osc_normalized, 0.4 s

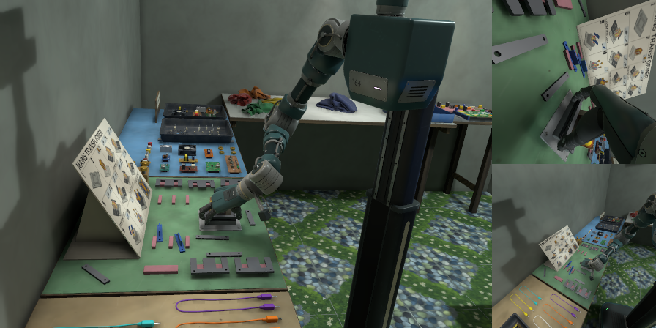R 380 -213 33, -20 -54 -82, 96 -27 -5, 87, tips 15 -5 125, 24 92 126, 6 102 125, -10 42 56, -22 42 51. Base. Camera 897 803 644, -47 -81 -35, -88 48 7

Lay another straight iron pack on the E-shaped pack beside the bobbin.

[-0.002, -0.011, -0.028, -0.030, -0.006, -0.015, -0.49, 0.000, 0.000, 0.000, 0.000, 0.000, 0.000, 0.000, 0.000, 0.000, 0.000, 0.000, 0.000, 0.000, 0.000, 0.000, 0.000, 0.000, 0.000]
